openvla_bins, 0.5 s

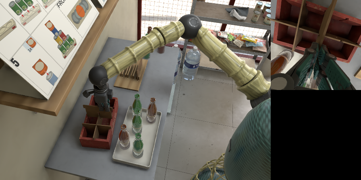R -153 87 1205, 1 64 77, 11 -77 63, 3. Camera 1167, 0 -63 -77

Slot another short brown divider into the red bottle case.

128 157 163 128 128 128 0
